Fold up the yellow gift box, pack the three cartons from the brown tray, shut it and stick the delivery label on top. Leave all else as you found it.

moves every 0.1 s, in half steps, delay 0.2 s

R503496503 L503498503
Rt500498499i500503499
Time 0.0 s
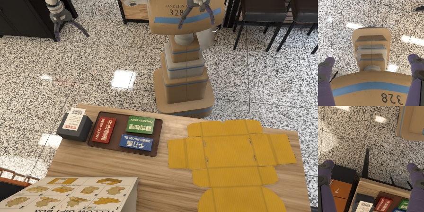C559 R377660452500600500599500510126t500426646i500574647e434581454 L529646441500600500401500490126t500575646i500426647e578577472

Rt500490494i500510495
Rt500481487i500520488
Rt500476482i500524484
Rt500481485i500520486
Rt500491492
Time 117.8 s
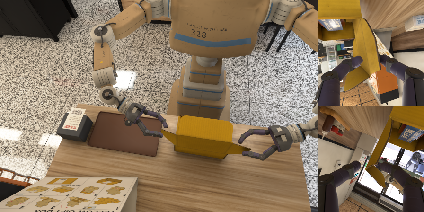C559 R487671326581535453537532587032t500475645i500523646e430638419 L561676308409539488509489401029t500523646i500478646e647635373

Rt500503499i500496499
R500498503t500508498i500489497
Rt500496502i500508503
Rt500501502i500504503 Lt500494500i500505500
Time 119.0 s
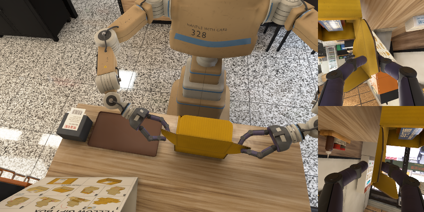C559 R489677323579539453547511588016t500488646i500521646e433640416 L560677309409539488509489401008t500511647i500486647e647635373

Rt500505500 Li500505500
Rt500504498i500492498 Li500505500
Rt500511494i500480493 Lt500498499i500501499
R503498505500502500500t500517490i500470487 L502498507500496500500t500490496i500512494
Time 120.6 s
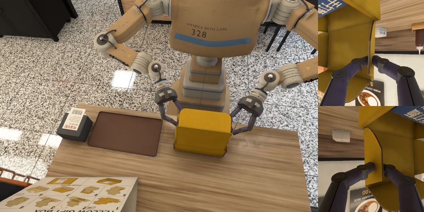C559 R502679337526533409596498527000t500500643i500513645e429654425 L554679326441533427578502438000t500508645i500494645e654641376

R516536533508502497500t500514492i500472484 L500538533508496500500
R513540530506496503500 L504542528505502497500
R511542523505494507500 L503544521503504494500t500484492i500530480e490498496
R510540519505494510500 L502544518501506490500
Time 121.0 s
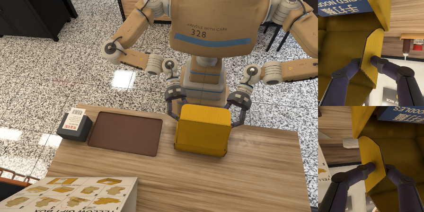C559 R506685342514536408599489511000t500500643i500514646e435659420 L551685333451536420587510451000t500506644i500493647e645646373

R506528514 L501532511i500530481
hold
R506502503t500513493
hold
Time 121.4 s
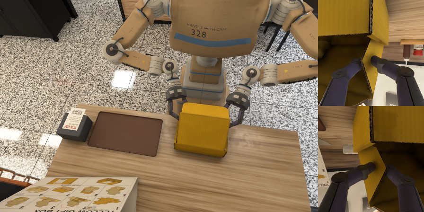C559 R507692345514539409599493513000t500500642i500513646e435659420 L553692336451539422586507450000t500506644i500494646e643645373

hold
R504500501t500510495i500477488
R503502503t500504498i500491496
Rt500499500i500501500
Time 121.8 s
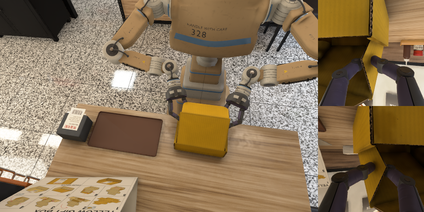C559 R507692345514539409599493513000t500500643i500513646e435659420 L552692336451539422586507449000t500506644i500494646e643645373

R502500507
R503498521499496501500t500498500i500502500
R502496537t500496500i500504500e501484493
R501496541500498503500e510478480
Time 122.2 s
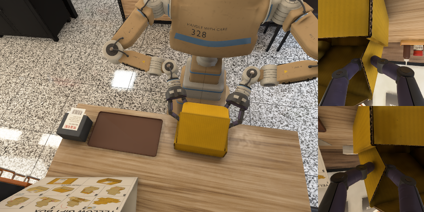C559 R506692346515539409599493513002t500497643i500515646e434658420 L553692336451539422586507450000t500506644i500493646e643645373

R503494535t500498499i500501500e527486470
R502494528497500503500i500497500e542498465
R494490519497496503500t500501499e512480484 Lt500485493i500530480
R479492511500496503500e461446516
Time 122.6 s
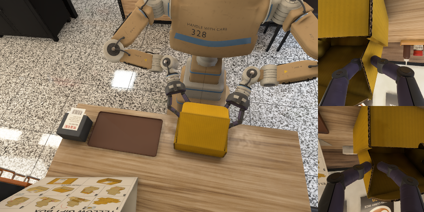C559 R507692353516540410599494515009t500493644i500518646e436655417 L553692336451539422586507450000t500506644i500493646e643645373

R471492509501494501500t500495501i500499500e443434537
R468498515504494501500t500492502i500501500e450442541
R471498514507492501500t500492502e454456539
R471494512506490503500t500492502i500504500 Li500531478
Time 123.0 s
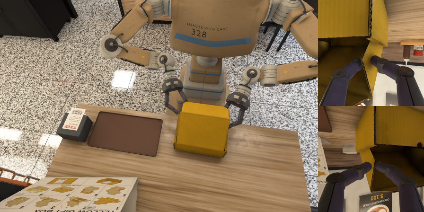C559 R503690356518540410598495518006t500492643i500515646e432647418 L553692336451539422586507449000t500507644i500493646e643645372

R469482507509482502500t500494501
R467470500513474504500t500493501i500506500
R468460490516468506500i500504500
R476454484517464508500t500494500i500506500
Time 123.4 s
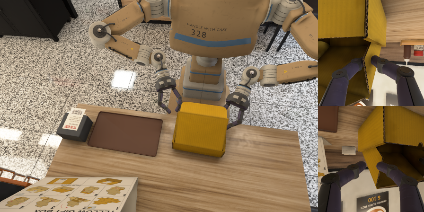C559 R498688357525543413597496526019t500482645i500518646e424636427 L552692336451539422586507449000t500507644i500494646e643645373

R488452481516464506500t500496500
R495452479514464505500t500494500i500506500
R502456477513462504500
R509462478511460502500t500494500i500506500
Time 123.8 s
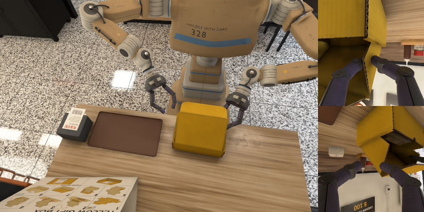C559 R493679354545554429586495550033t500475646i500525647e420620437 L552692336451539422586507449000t500507644i500494646e643645373

R519468479510460501500i500504500e527474467
R526474477508462500500t500495500i500506500
R533482478507464501500i500504500
R540488479506470500500t500495500i500506500
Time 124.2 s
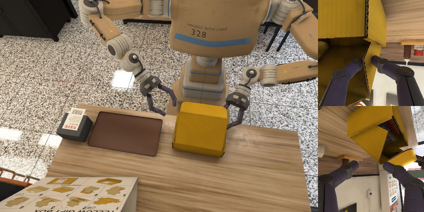C559 R495672350559559445572492569044t500469646i500530647e423616434 L552692336451539422586507449000t500507644i500494646e643645373

R549494482503478500500i500504500
R557498484500484500500t500495500i500505500
R563502487500488500500
R559504488499492499500
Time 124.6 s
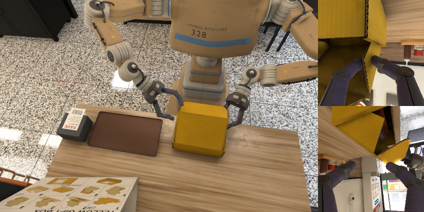C559 R503670345570561463555489583054t500464646i500535647e431614424 L552692336451539422586507449000t500507644i500494646e643645372

R538502494499496499500
R514500499
hold
hold
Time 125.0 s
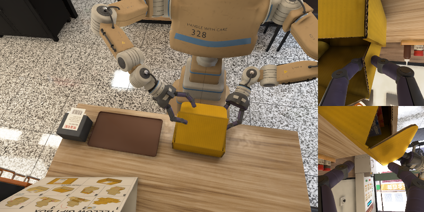C559 R514671343572561467549489587060t500461646i500538647e437615417 L552692336451539422586507449000t500507644i500494646e643645372

hold
hold
R499496501
hold
Lt500486493i500532477
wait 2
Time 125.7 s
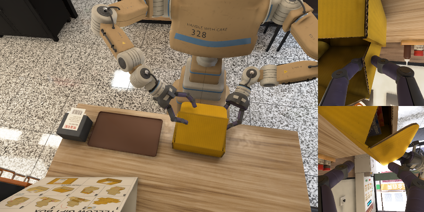C559 R514671343572561467549489587061t500461646i500538647e437615417 L552692336451539422586507449000t500507644i500494646e643645373

R500510506
R500524508499502501500
R501532511
R502528510500502500500 Lt500489496i500525484
R502518507e501508496 Lt500496499i500509496
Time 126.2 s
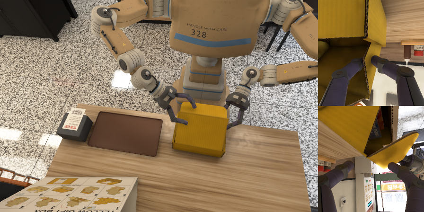C559 R514674343572561466550489586061t500461646i500538647e437616417 L552692336451539422586507449000t500507644i500494646e643645372

Re503500497 Lt500501500i500499500
Ri500498500 L499498504500502500500t500503500i500497500
Lt500500499i500501499
Ri500497500 L497498506t500501499i500499499
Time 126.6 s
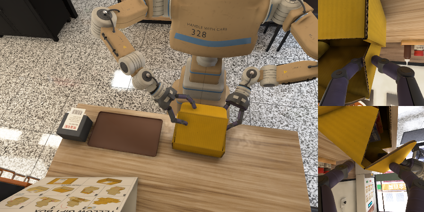C559 R514677344572561466550489586063t500461646i500540646e436618417 L552692336451539422586506449000t500508645i500492647e643645372

L499498510t500505500i500493500
Ri500496500 L506496524500502500500t500509501i500490500
L512496538t500509501i500489500e496498499
Ri500495501 L515496537499500499500t500503501i500491500e484502497
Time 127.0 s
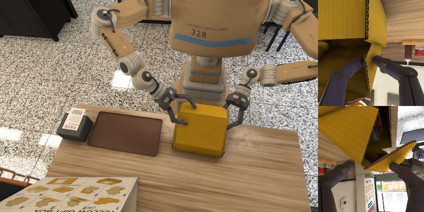C559 R514677344572561466550488586063t500461646i500541646e436618417 L552692337450539423585506448006t500512645i500489646e643645372

L513496530e467502492
L507496528i500501500e446504489
Ri500497500 L514494520499500499500e453496490
L523494507499502499500i500504500e507468501
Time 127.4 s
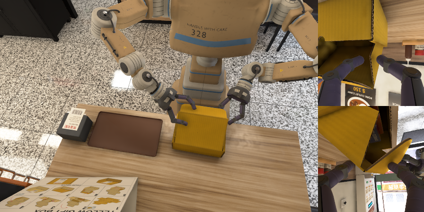C559 R514678344572561466550489586060t500461646i500538647e436618416 L555691345449539423584506447021t500517646i500480646e637644371

L531492498500504497500e560444514
L538494496503506497500e582444522
Ri500499499 L545494500505510497500e584446532
L551494500507512495500e583448539
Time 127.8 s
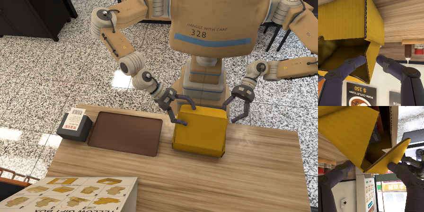C559 R514678344572561466550489586059t500461646i500537647e436618416 L560690344448540425583504444017t500517646i500483646e645635372

R500508503489498506500 L541498502507508495500e558462531
R500522503478496515500
R500528503473498519500i500500501
R500528503470502519500i500500501
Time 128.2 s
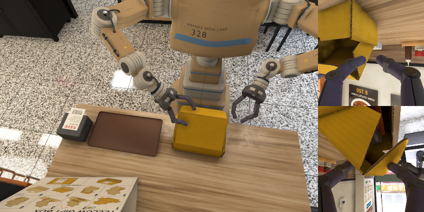C559 R514679344570561464549495587060t500461646i500537646e436618417 L568689344445544429580505440017t500517646i500484646e657629378

R500528506468504517500
R503526505468502517500i500499500e501508496
R502528507473502516500
R503530508477502511500t500499500i500500499
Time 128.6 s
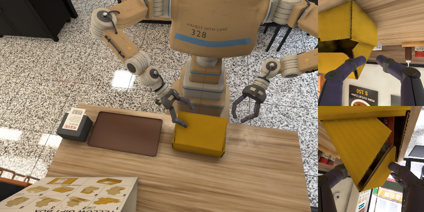C559 R514685344562561450549521585062t500461646i500539647e435619417 L567689344445544429580505440017t500517646i500484646e657629378

R502530510483502507500t500498500e491540498
R502524513t500496501i500503500e493532499
R501520514507500495500i500504500e500516497
R501516514523498489500t500496500i500505500e503504497
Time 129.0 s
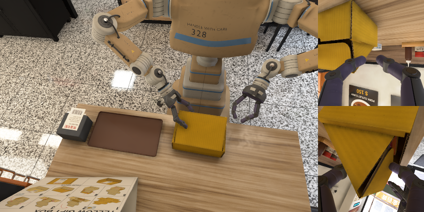C559 R515691345557557440547537580065t500458646i500540646e435623416 L567689344445544429580505440017t500517646i500484646e657629378

R501514514532496485500t500497500i500504500
R501512517533498484500i500502500
R501514520532500483500t500499500
R501516520532500483500i500499500
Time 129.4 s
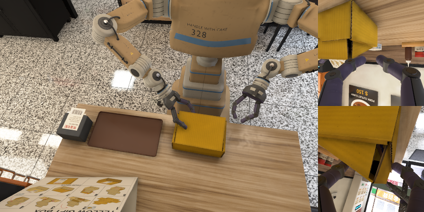C559 R516695349563561452548518586077t500452646i500546646e434625416 L567689344445544429580505440017t500517646i500484646e657628378

R501512517522500487500t500503499
R500504508511500494500t500504500
Rt500505500
Rt500505500
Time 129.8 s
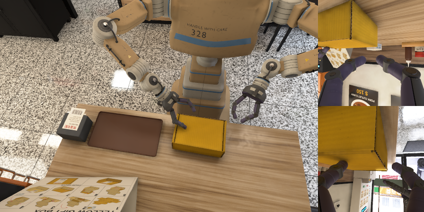C559 R516697351568562460549502587078t500451646i500545646e434627416 L567689344445544429580505440017t500517646i500484646e657628378

R502500504
Rt500505500
Rt500505500
L502498504
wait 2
R485466508t500505500i500497500 L498496496501508499500t500497500i500503500e504482504
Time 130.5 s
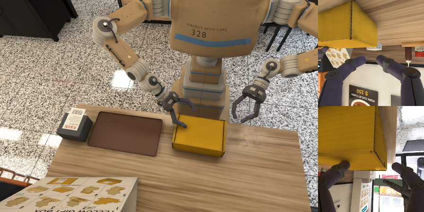C559 R516697351568562461549501587074t500455646i500545646e434627416 L567689344445544429580505440017t500517646i500484646e657629378

R464438513504502496500i500494500 L499494489503516494500t500496499i500505499e513470512
R442438520506508484500t500511499i500482498 L501492487502518491500t500496500i500503500e516474515
R425460530513516474500t500514498i500478497 L499494489505516491500t500497499i500504499e518488513
R410478535515522465500t500502500i500497500 L498492485505516491500t500490496i500515494e516490512
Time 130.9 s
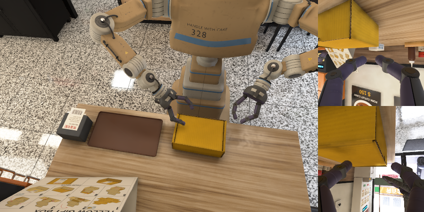C559 R511690353569561460551499586066t500459646i500541646e428624423 L567689343441546434575503434011t500514645i500487646e660625381

R402490538518524459500t500506500i500493500 L499492486505518491500t500497499i500504499e510492509
R396496541517526457500t500497502i500507502 L499492486504518490500t500492497i500511495e512496508
R398496543517528457500t500499501i500501501 L499492486502518491500t500503502i500497502e509502505
R402496541519528458500t500500501 L499494486504518493500t500497499i500505498e501500501
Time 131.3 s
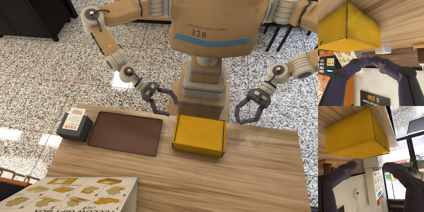C559 R494686359575549456560478577046t500467645i500530645e418629438 L567688340437551442568502427000t500508643i500494643e662624382

R399496541520528456500t500504500i500497500 L501494484505518491500t500504502i500494503e499504499
R400494540517526457500t500506499i500492499 L501492484505516491500e493496496
R399496541516526458500t500503500i500498500 L499492486504516493500
R402496541516526458500t500507498i500490498 L499492486504518493500
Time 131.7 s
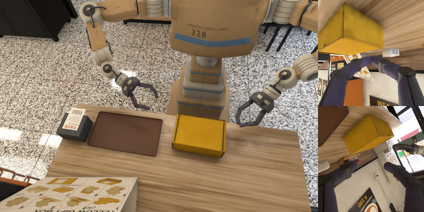C559 R472685367577532445563449559045t500469646i500530646e411636459 L566687337433557452558500418000t500509644i500494644e664624383

R403494542517528457500t500500501i500502501 L499492486504518493500
R402494541519528455500 L501492484502518491500
R403494539519528458500t500497501 L499492486502516491500
R403494539518528459500 L499492486504516493500
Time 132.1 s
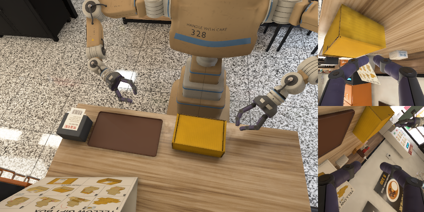C559 R450684375572516433553424538032t500475645i500523645e411640474 L566686334431562463547499412006t500512646i500489646e662622382

R402492538516528458500i500501500 L499492486504516493500
R404492538517528457500 L501492484504518493500
R406492539517528457500 L501494484504518493500
R409492539515528457500 L499494486504516493500
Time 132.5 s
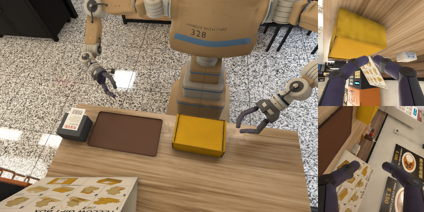C559 R428683384560506420532407517039t500472646i500528647e411641479 L565685331431567473536499407007t500512646i500489646e658619381

R414490536513526458500e502532480 L499494486502516491500e481494488
R450490523508516473500 Le474490490
R485494508 L501496499501504499500
R503494500497502497500
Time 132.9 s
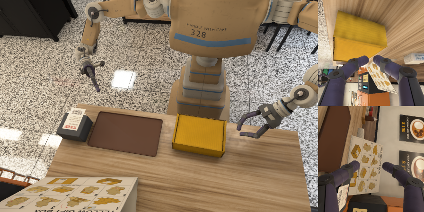C559 R407682392544502410505400501040t500472646i500528647e411645477 L565684327432571484523500403007t500512646i500489646e652618378

hold
hold
hold
hold
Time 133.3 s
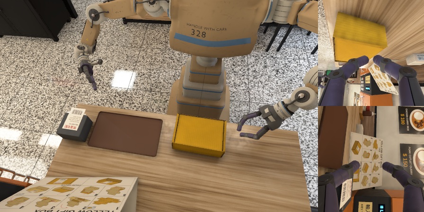C559 R405682393542500409500400500040t500472646i500528647e411646477 L565684327432572485522501402007t500512646i500489646e651616378

R504496498
R506496500 L504498501
hold
hold
hold
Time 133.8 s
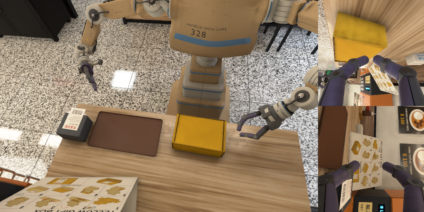C559 R405682392542500409500400500040t500472646i500528647e411646477 L565684327432572485522500402007t500512646i500489646e651616378

B501496500
B506484501
R500498500 B512470502
B516460503
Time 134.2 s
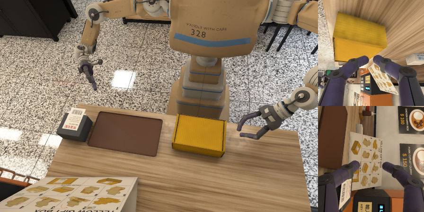C559 R403681392542500409500400500040t500472646i500528647e408646476 L563684327432572485522500402007t500512646i500489646e648616377

B517455503
B515460503
B511470502
B506484501
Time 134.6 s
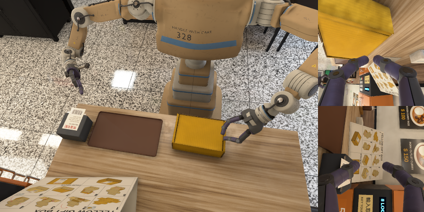C559 R386682387543500410500400500040t500472646i500528647e394646473 L546685323433572485523501403007t500512646i500489646e634616375

hold
hold
hold
hold
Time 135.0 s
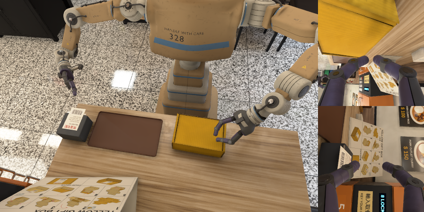C559 R381681386543500410500400500040t500472646i500528647e386645471 L542684323432572484523500403007t500512646i500489646e627616375

hold
hold
hold
R504520493
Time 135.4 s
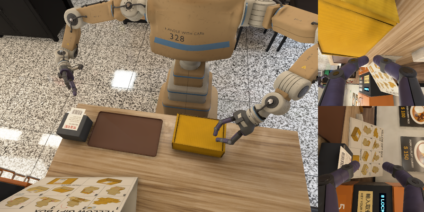C559 R380682386543500410500400500040t500472646i500528647e386646471 L541684323432572484523500403007t500512646i500489646e626616374

R506544484
R509556478
R507556480500502500500
R506556481
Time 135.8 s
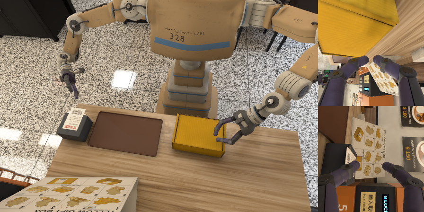C559 R381689383543500410500400500040t500472646i500528647e387655466 L541684323432572484523500403007t500512646i500489646e626616374

R506552481499502501500t500501500i500499500e530574484
R505534480t500504499i500493498e522548487
R502510477500502500500t500505500i500495500e509518487
R501498474t500502500i500498500
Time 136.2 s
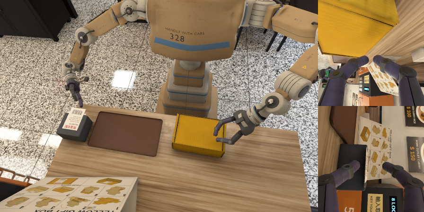C559 R382700379543500410500400500039t500472646i500528647e392667463 L541684323432572484523500403007t500512646i500489646e626616375

R503498476t500505499i500493499
R502500477t500505500i500496500
R502500477i500496500e504506487
Rt500503501i500497501
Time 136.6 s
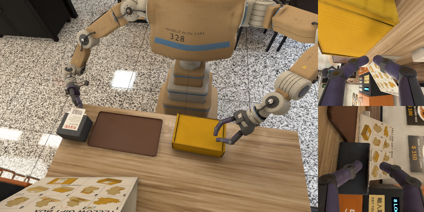C559 R382701374542500409500400500027t500478645i500521646e393670460 L541684323432572484523500403007t500512646i500489646e626616375

Rt500504500i500496500
Rt500505500i500496500
Rt500505500i500495500
Rt500505500i500496500
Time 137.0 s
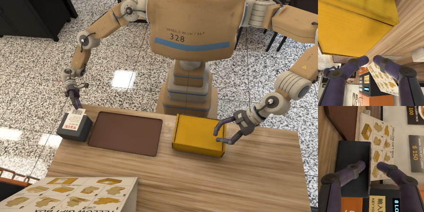C559 R382701371542500409500400500016t500484646i500517646e394670459 L541684323432572484523500403007t500512646i500489646e626616375

Rt500505500i500496500
Rt500505500i500495500
Rt500505500
Rt500505500i500495500
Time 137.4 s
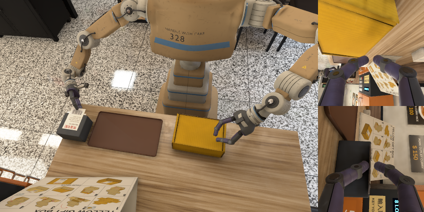C559 R382701371542500409500400500007t500489646i500513646e394670459 L541684323432572484523500403007t500512646i500489646e626616375

Rt500504500i500495500
Ri500495500
Rt500503499i500495498
R503492500t500508496i500488494
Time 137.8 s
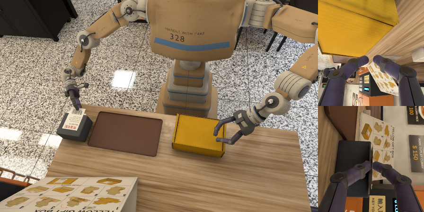C559 R382701371542500409500400500000t500494646i500509647e394670459 L541684323432572484523500403007t500512646i500489646e626616375

R503478503t500513493i500482490
R505460507i500482490
R505446510t500513493i500482490
R506438511i500482491
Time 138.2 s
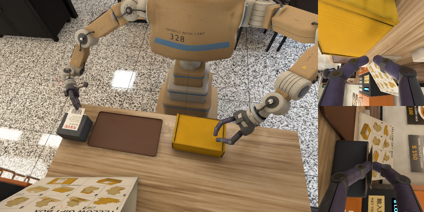C559 R382699371542500409500400500000t500495646i500507646e392668459 L541684323432572484523500403007t500512646i500489646e626616375

R517436508
R533442502503500500500
R563458492506500500500
R591478485508500500500
